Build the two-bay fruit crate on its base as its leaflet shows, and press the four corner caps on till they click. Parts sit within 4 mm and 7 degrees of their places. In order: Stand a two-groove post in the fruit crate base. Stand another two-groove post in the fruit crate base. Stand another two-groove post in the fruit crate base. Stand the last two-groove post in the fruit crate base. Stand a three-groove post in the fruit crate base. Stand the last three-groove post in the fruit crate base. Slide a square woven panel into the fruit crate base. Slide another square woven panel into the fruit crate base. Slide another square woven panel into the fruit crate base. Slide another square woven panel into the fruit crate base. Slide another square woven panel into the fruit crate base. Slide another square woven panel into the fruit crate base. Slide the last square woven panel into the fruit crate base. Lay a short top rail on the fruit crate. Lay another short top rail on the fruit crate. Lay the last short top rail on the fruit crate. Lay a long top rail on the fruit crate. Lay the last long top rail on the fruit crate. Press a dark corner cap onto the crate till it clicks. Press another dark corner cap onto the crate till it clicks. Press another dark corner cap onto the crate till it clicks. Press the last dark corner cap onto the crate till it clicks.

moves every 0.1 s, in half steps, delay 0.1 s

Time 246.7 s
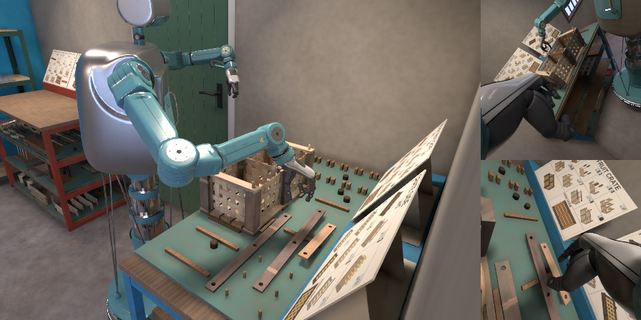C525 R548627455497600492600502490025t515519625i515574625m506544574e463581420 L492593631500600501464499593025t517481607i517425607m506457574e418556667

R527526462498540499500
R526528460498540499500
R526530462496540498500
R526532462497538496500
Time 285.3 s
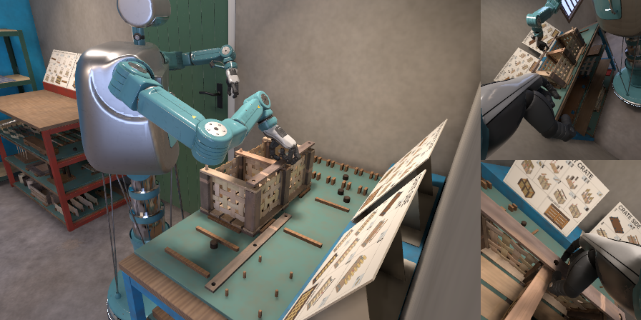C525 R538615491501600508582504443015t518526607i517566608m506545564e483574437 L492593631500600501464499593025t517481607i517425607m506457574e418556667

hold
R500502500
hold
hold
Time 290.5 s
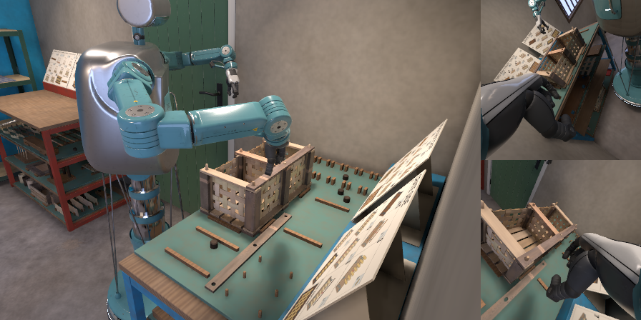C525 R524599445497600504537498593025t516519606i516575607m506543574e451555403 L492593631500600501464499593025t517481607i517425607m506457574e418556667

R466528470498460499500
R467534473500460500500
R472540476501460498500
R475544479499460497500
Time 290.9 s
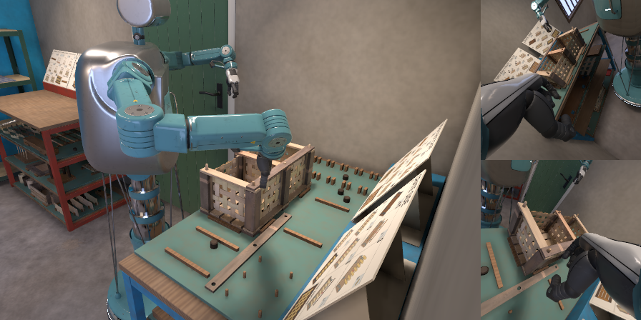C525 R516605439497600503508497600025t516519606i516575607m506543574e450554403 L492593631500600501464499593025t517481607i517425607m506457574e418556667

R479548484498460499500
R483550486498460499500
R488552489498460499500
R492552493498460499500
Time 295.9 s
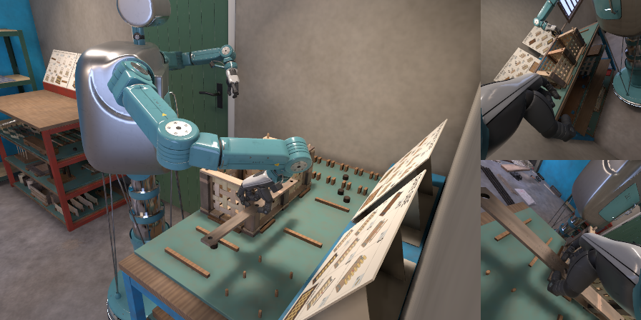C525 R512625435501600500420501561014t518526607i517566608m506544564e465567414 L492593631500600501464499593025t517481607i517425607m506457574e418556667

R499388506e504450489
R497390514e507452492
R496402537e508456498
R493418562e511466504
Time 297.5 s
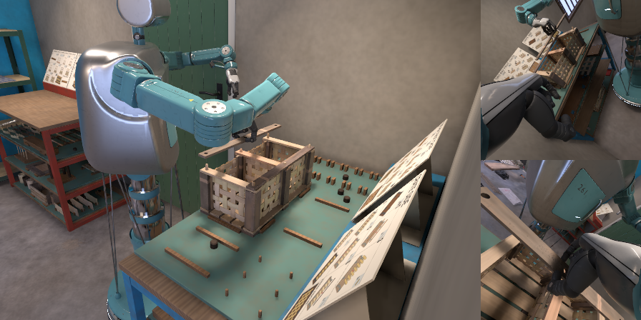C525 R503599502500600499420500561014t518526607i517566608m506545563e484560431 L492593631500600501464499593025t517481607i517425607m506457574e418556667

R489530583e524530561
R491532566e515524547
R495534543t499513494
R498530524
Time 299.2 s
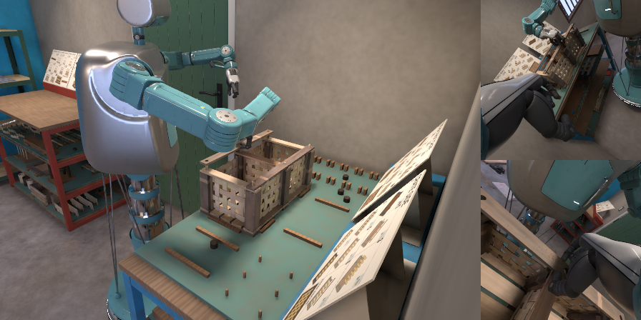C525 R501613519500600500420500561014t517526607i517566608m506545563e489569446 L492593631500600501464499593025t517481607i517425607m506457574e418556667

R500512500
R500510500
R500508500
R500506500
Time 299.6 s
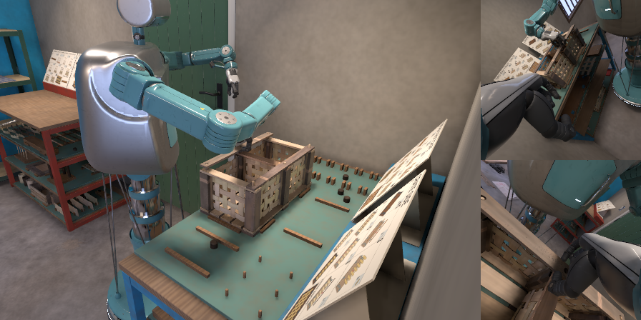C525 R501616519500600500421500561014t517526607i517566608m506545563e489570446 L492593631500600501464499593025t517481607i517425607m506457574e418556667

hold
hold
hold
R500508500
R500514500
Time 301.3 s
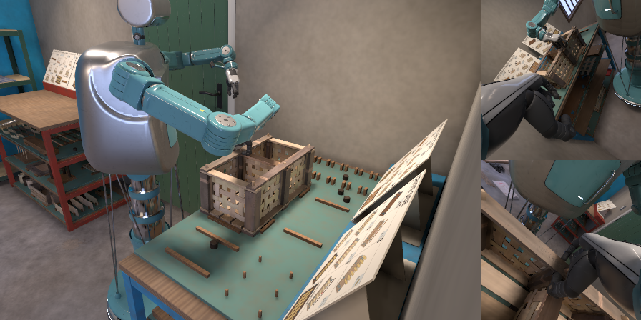C525 R501619519500600500420500561020t517522607i517569608m506545563e488572446 L492593631500600501464499593025t517481607i517425607m506457574e418556667

Rm500498507
Rt500498499i500500499m500500506
R500490500t500496499i500501499m500501505
R500472500i500501500
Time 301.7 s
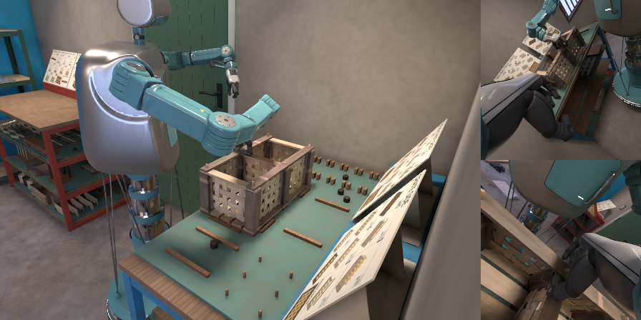C525 R501619519500600500421500561024t516519606i516573608m506543571e488572446 L492593631500600501464499593025t517481607i517425607m506457574e418556667

R500454500t500499500
R500442500t500501500
R500444500t500502500
R500454500
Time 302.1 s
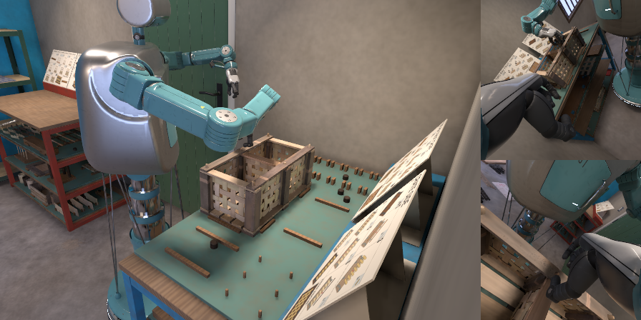C525 R501611519500600500421500561026t516517606i516575608m506543574e489569446 L492593631500600501464499593025t517481607i517425607m506457574e418556667

R500472500
R500488500
hold
hold
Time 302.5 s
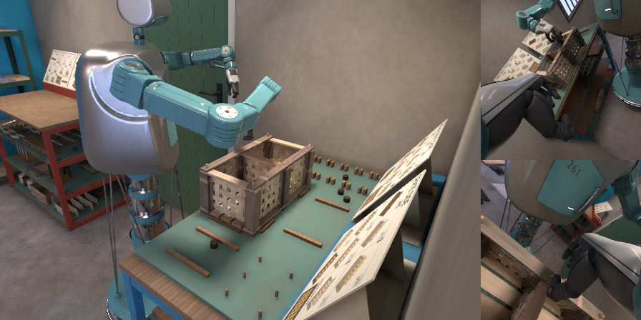C525 R501604519500600500421500561025t516519606i516575608m506543574e490566446 L492593631500600501464499593025t517481607i517425607m506457574e418556667

hold
R500500500t501498504i500504506m500500505
Rt503491512i501513514m499502521
Rt500480517i503523516m499523542
Rt497474511i504522509m500555543
Rt498479504i506515502m501553527
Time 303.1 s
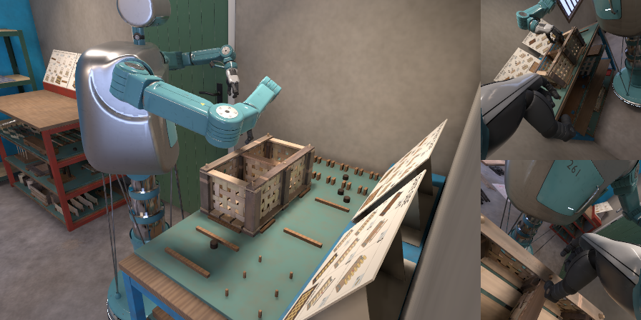C525 R501604519500600500421500561056t518504622i518595625m505555609e490566446 L492593631500600501464499593025t517481607i517425607m506457574e418556667

Ri505506500m501536508
Rt500496499i503503499m501517500
Ri501501500
Rt499499500
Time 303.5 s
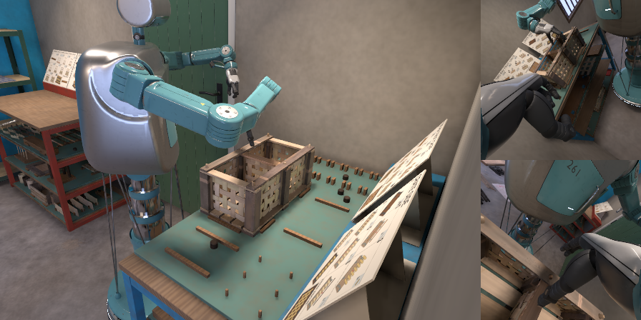C525 R501604519500600500421500561096t516489623i523605624m506604626e490566446 L492593631500600501464499593025t517481607i517425607m506457574e418556667

R500498500t499507501i500494501m500498500
R497488489t500513501i500488501m500492500e498488487
R494478474t500516501i500486501m500488500e494482474
R489480449t500513500i501488500m500488500
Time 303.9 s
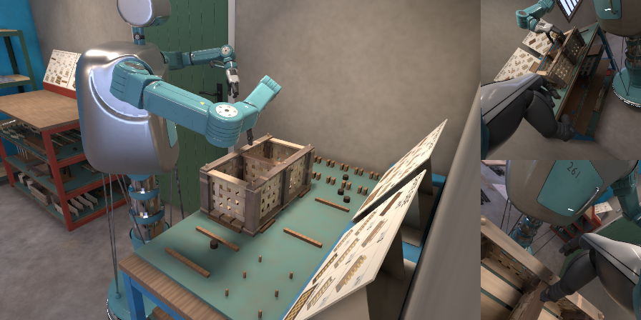C525 R500603519500600500420500561090t515495624i523599625m506602625e490565445 L492593631500600501464499593025t517481607i517425607m506457574e418556667

R485488428t500513500i500488500m500488500
R479500409t500514500i500489500m500488500
R478508399t500512500i500488500m500488500
R476516394500492500500t500504500i500494500m500488500
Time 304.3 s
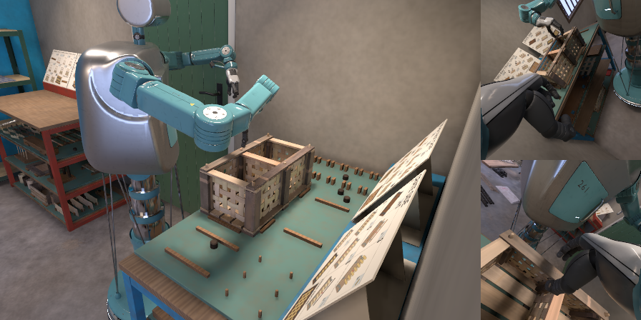C525 R497601505501600500421500561057t515512624i524583626m506586625e484563433 L492593631500600500464499593025t517481607i517425607m506457574e418556667

R478518394500484500500t500502500i500495500m500495500
R477518396499478502500t500502500i500497500m500495500
R477516396499472502500t500499500i500499500m500499500e450480450
R477516396499470502500t500505499i500497499m500496499
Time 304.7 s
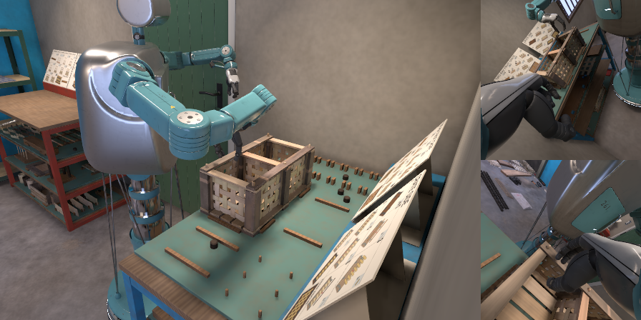C525 R491604480501600501414500551041t515519624i524574626m506575625e472562418 L492593631500600500464500593025t517481607i517425607m506457574e418556667

R477518396497470501500t500501500i500499500m500498500
R477520396497470501500t500504500i500497500m500498500
R479522397497470501500t501511498i500494499m500495499
R479532400497472501500t500500501i500501500m500501500
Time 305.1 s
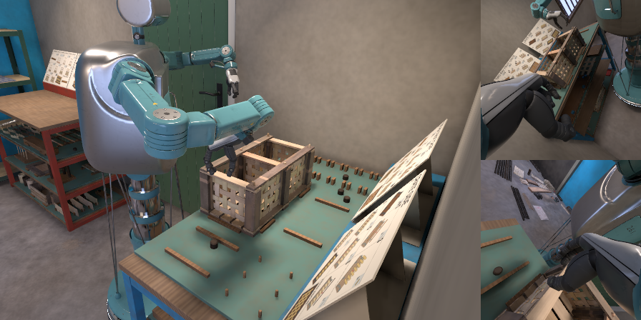C525 R486608459500600501405500531036t515522624i524572625m506573625e461558409 L492593631500600500464499593025t517481607i517425607m506457574e418555667

R480548407497472501500m500502500
R483568422500478500500t499494501
R487582440500486500500i500501500
R492592461
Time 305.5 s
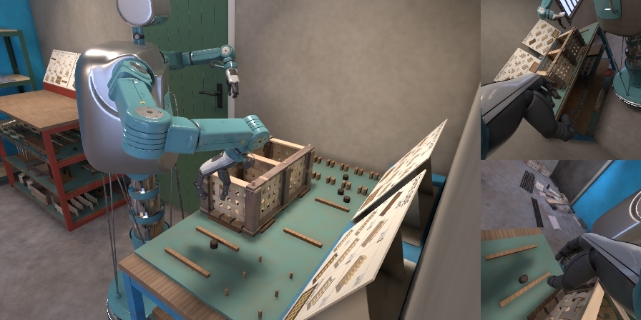C525 R483617443500600501401499516037t515521625i524573625m506573625e452556404 L492593631500600500464499593025t517481607i517425607m506457574e418555667

R495594479
R498584492
R499570497
R500554500
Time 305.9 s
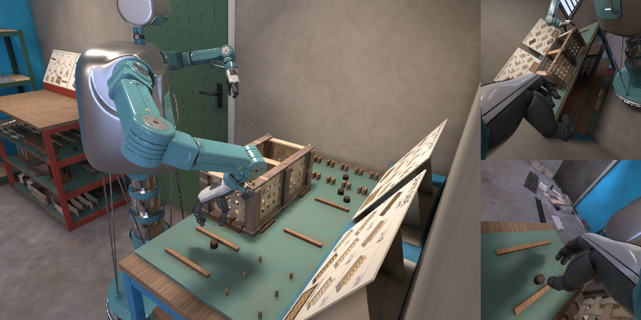C525 R481638437499600500401499513038t515520624i524573625m506574625e452561405 L492593631500600501464499593025t517481607i517425607m506457574e418555667

R500540500
R502520501
R500508500
hold
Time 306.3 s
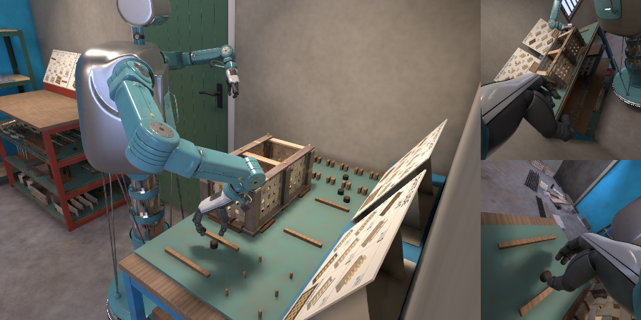C525 R481645437499600500401499513038t515520624i524573625m506574625e454564407 L492593631500600501464499593025t517481607i517425607m506457574e418555667

hold
hold
R502510501e508498502
R504522502
R505532503
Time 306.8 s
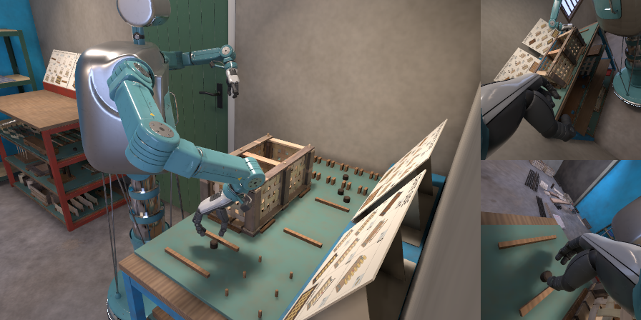C525 R481646437500600500401500513038t515520624i524573625m506574625e454564407 L492593631500600501464499593025t517481607i517425607m506457574e418556667

R504534502t500503500i500498500m500498500
R502532501t500505499i500499500m500499500
R500526500t501513497i500495499m500495499
R500516500t500501500i500499500m500499500
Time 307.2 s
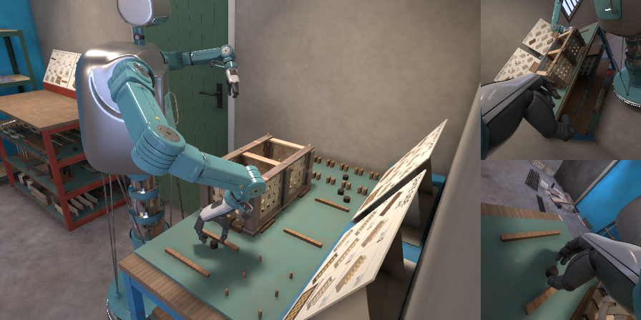C525 R482652437499600500401499513036t515522624i524572625m506573625e456568409 L492593631500600501464499593025t517481607i517425607m506457574e418556667

R500510500t500507499i500496500m500496499
Rt499495502i500501501m500500501
hold
hold
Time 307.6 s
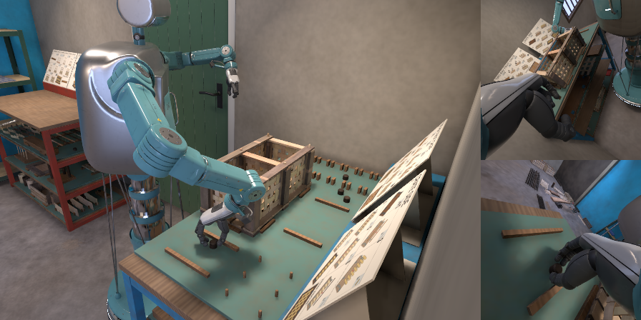C525 R482655437500600500401499513025t515529624i524569625m506569624e457569410 L492593631500600501464499593025t517481607i517425607m506457574e418556667

Rt500505500i500494500m500495500
Ri500494500
Rt500507500i500494500m500495500
Rt500505500i500494500m500495500
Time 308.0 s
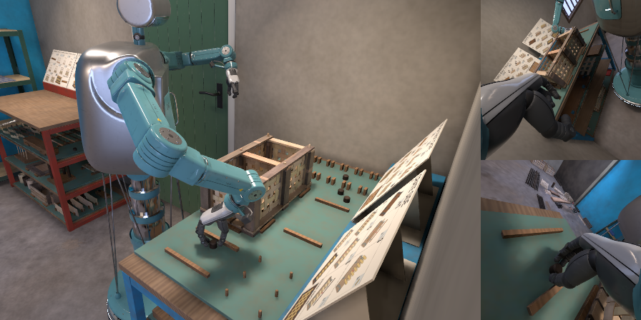C525 R482655437500600500401500513025t515527625i524567626m506568625e457569410 L492593631500600501464499593025t517481607i517425607m506457574e418556667

Rt500500499i500494500m500499500
Rt501507498i500496499m500497499
Rt502521493i498491497m500491496
Rt503528490i498489496m499488495
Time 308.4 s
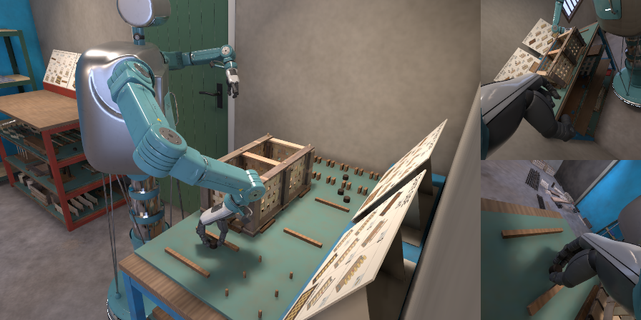C525 R482655437500600500401500513019t515529625i524562626m506564626e457569410 L492593631500600501464499593025t517481607i517425607m506457574e418556667

R499490502i498489495
R499472502i498488495m499487494
R498452508i498489496m500486494
R496438520
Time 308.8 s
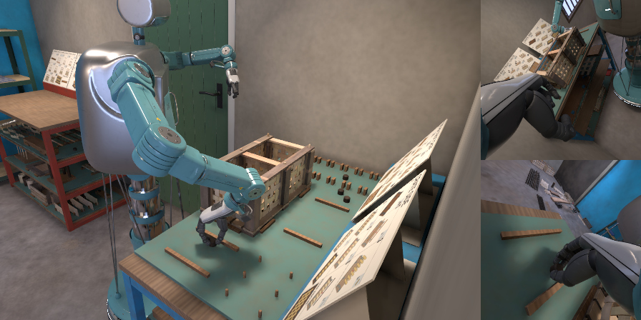C525 R482654437500600500401500513014t515533624i524560625m505564625e456568409 L492593631500600501464499593025t517481607i517425607m506457574e418556667

R492428539
R489422553t502526490
R488420564t503529487i497487495m500484493
R488422568t503532485i497485494m500483492
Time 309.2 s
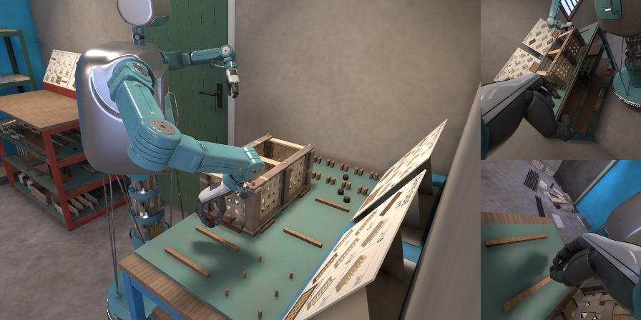C525 R481638445500600500401500513014t515533624i524560625m506564625e455563407 L492593631500600501464499593025t517481607i517425607m506457574e418556667

R487424570t503533484m500482492
R486424572
R486426572m499481491
R486426572
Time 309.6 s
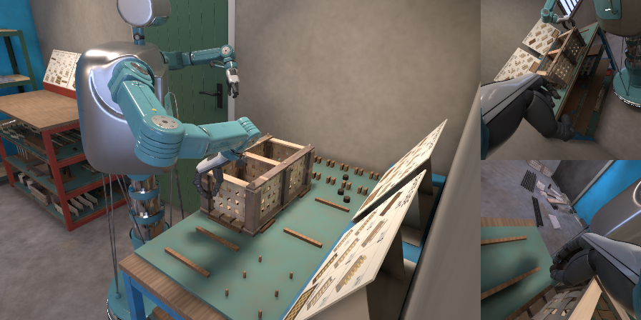C525 R478622459500600500401500513013t515534624i525560625m507565626e458561408 L492593631500600501464499593025t517481607i517425607m506457574e418556667

R487428570e544496528
R487432566e546492532
R487444561
R488456555
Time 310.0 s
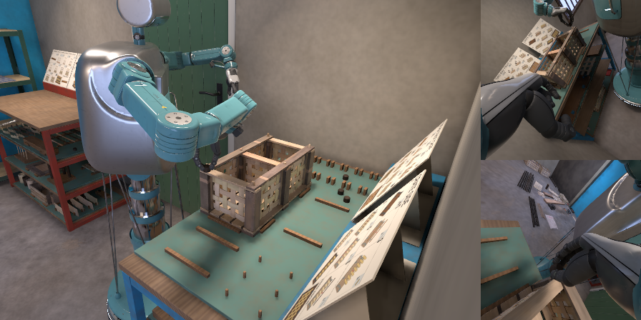C525 R475607473500600500401500513013t515534624i525560625m508565626e467561413 L492593631500600501464499593025t517481607i517425607m506457574e418556667

R491474545
R494496531t504530486i496486494m497482491
R497508519t503523491i497490496m498485493
hold
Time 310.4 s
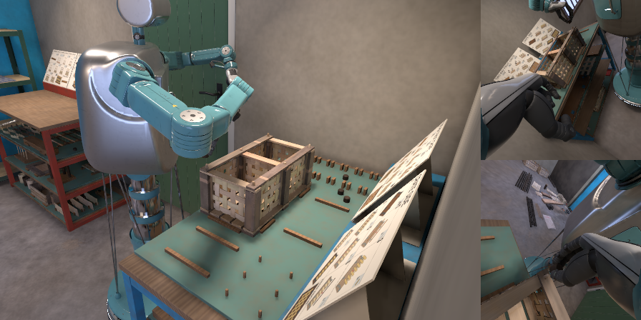C525 R473601483500600500401500513013t515534624i525560625m507565626e473562419 L492593631500600501464499593025t517481607i517425607m506457574e418556667

hold
Rm499486494
hold
R500502500
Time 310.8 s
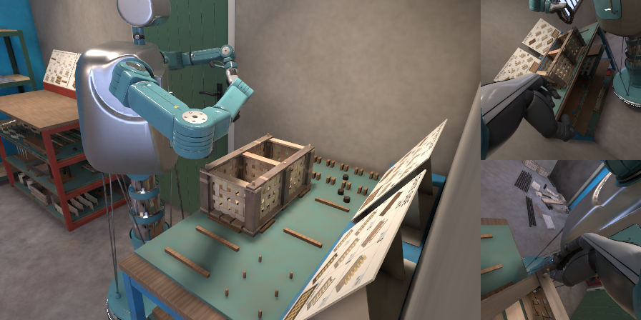C525 R473602484500600500401500513014t516533624i524560625m507564625e474562420 L492593631500600501464499593025t517481607i517425607m506457574e418556667

R503506499503498499500
R504512497505498498500
R505516496505500498500
R505516496505500498500
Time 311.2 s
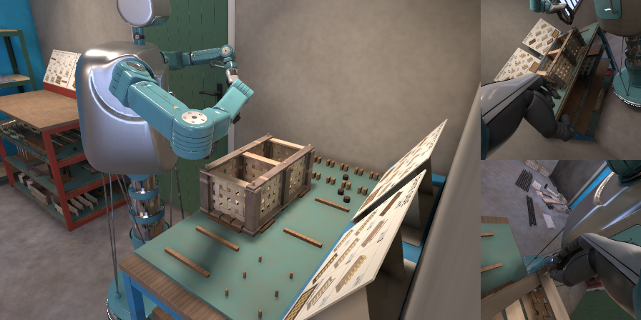C525 R474603484500600502401500512014t516534624i524560625m506564625e473563419 L492593631500600501464499593025t517481607i517425607m506457574e418556667

R504516497504500497500
R502516501
R500516500
R500512500
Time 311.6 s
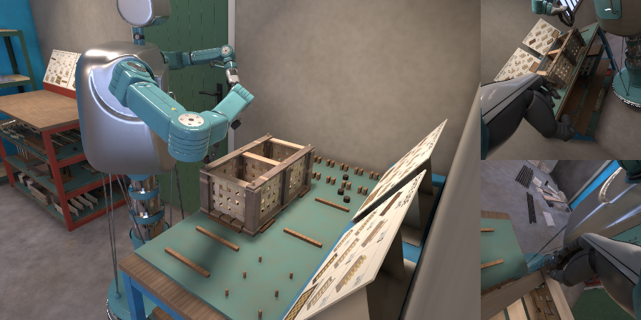C525 R474606483501600504401501512014t516534624i524560625m506564625e472564418 L492593631500600501464499593025t517481607i517425607m506457574e418556667

R500510500
R500512500
R500512500t501524491
R500510500
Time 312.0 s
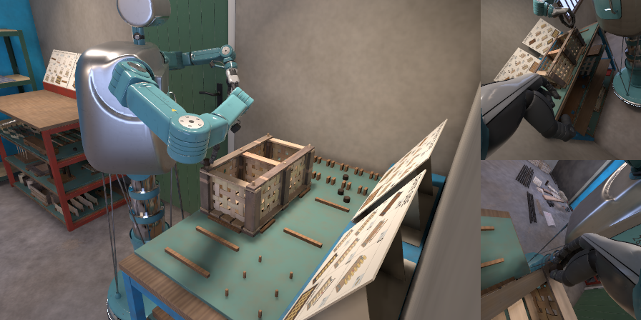C525 R474609483501600504401501512014t516534624i524560625m506564625e471565418 L492593631500600501464499593025t517481607i517425607m506457574e418556667

hold
hold
hold
R500506500
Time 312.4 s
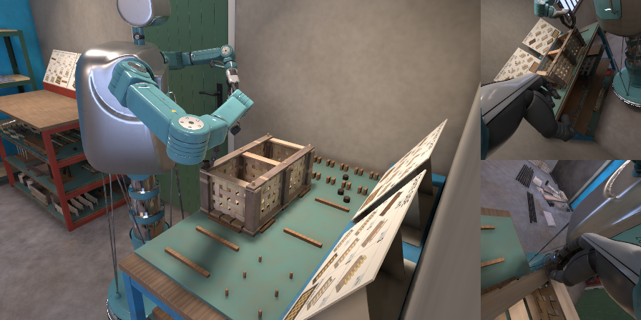C525 R474610483501600504401501512014t515533624i524560625m506564625e471565418 L492593631500600501464499593025t517481607i517425607m506457574e418556667

R500510500
R500512500
R500516500t502527488i497489496m499484493
R500518500t503531486i497487495m499483492
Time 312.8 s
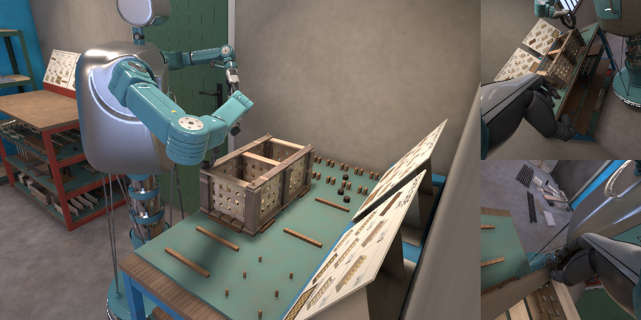C525 R474611483501600504401501512014t515533624i524560625m506564625e471565418 L492593631500600501464499593025t517481607i517425607m506457574e418556667

R502518501t503534484i497485495m499481491
Rt505534484i497484494m500483493
hold
hold
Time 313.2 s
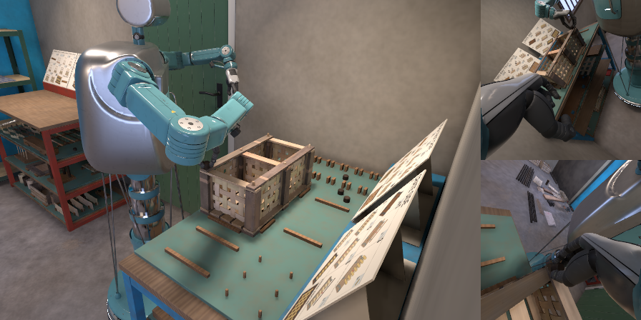C525 R474612483502600505401501512013t515534624i524559625m505564625e471566418 L492593631500600501464499593025t517481607i517425607m506457574e418556667

hold
R499514502
R499518502
hold
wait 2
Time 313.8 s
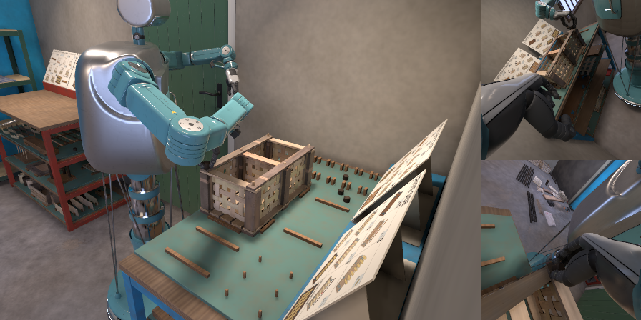C525 R474613483501600504401501512013t514534624i524559625m506564625e471566418 L492593631500600501464499593025t517481607i517425607m506457574e418556667

R500516500
R500518500
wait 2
R502510501
R502502501
R500498500
R500494500
hold
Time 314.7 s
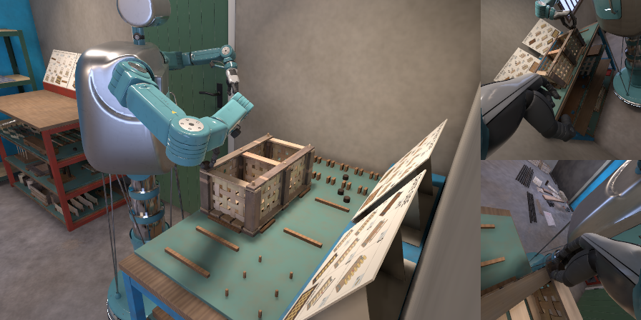C525 R474612483501600504401501512013t514534624i524559625m506564625e471566418 L492593631500600501464499593025t517481607i517425607m506457574e418556667

hold
Rt503526489i498488495m500487494
Rt501509497i499496498m500495498
Rt500499500i500501500m500501500
Rt500499500i499501500m500501500
R500496500t500499500i499502500m500502500
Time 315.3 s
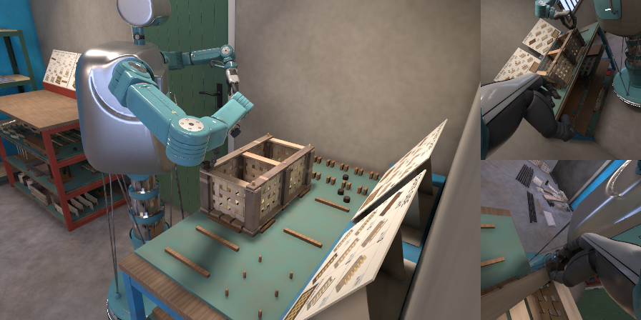C525 R474612483501600504401501512015t515532624i524561625m506565625e471566418 L492593631500600501464499593025t517481607i517425607m506457574e418556667

Rt500499500i500502500m500502500
Rt500494500i500505500m500505500
Rt500492500i500507500m500506500
Rt501494500m500503500
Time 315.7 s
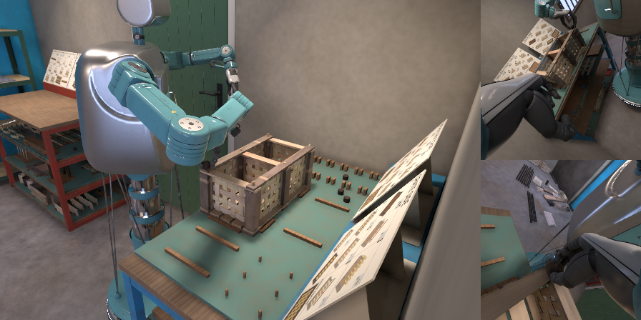C525 R474611483502600504401501512025t514528624i524565625m506570626e471566418 L492593631500600501464499593025t517481607i517425607m506457574e418556667

Rt501498500i500503501m500499500
R500498500t501498500i500503501m501500500
R500484500t500496500i500503500m500502500
R503466499
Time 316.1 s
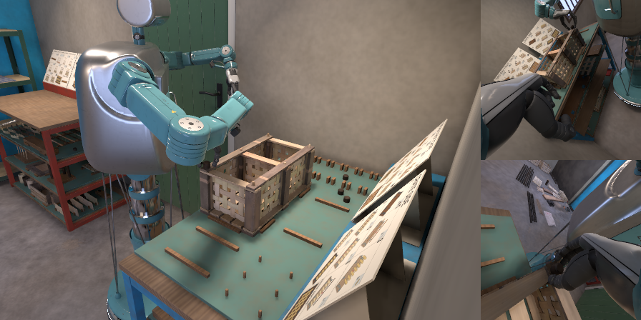C525 R474611483501600504401501512033t515523624i524571626m506571626e471566418 L492593631500600501464499593025t517481607i517425607m506457574e418556667

R518454496499500502500t500498500
R537448491497500501500i500501500
R555450487496500500500e523474512
R563456484495500502500e525466513
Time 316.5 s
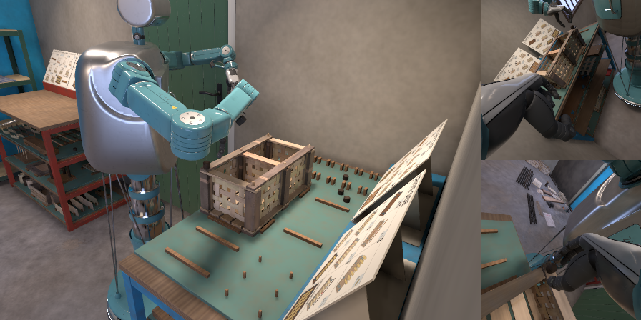C525 R478603482501600504401501512037t515521624i524573625m506573626e473563419 L492593631500600501464499593025t517481607i517425607m506457574e418556667

R560466485e524464515
R551474487497500501500e518466512
R540482490e515474510
R530486491498500499500e511482508
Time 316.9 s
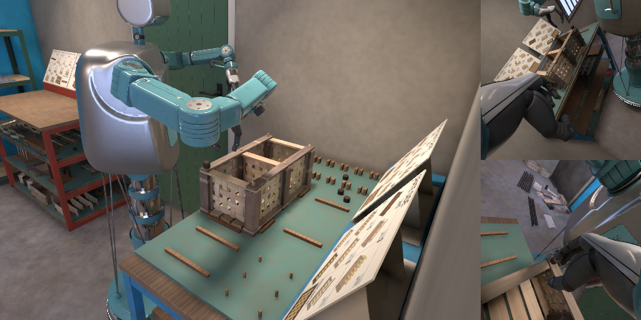C525 R490595479500600501401500512038t515520624i524573625m506573626e477556422 L492593631500600501464499593025t517481607i517425607m506457574e418555667

R516492495e506490506
R505498498498500499500
hold
hold
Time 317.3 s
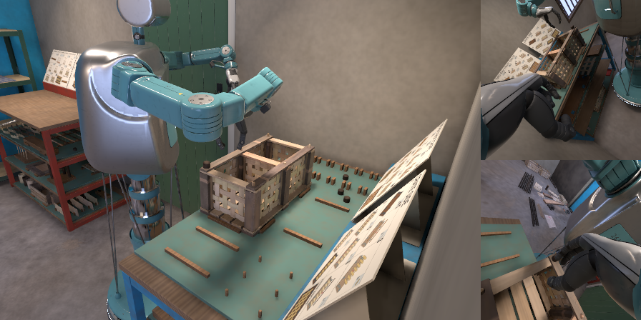C525 R494593478500600500401500512038t515520624i524573625m506573626e479553423 L492593631500600501464499593025t517481607i517425607m506457574e418555667

hold
B500500498
B500501492
B501502482
B501503472
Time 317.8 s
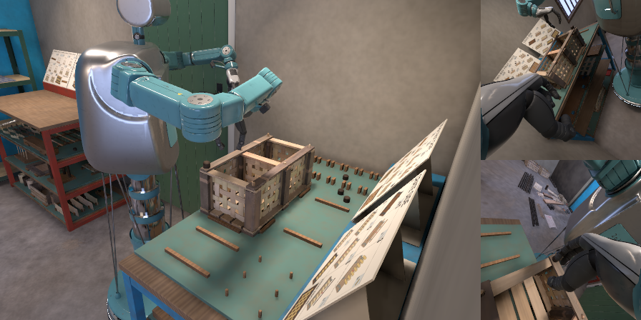C525 R493593477500600500401500513038t515520624i524573625m506573626e478553422 L493593631500600501465499594025t517481607i517425607m506457574e419555667

B501504463
B502505455
B502506447
B503507440
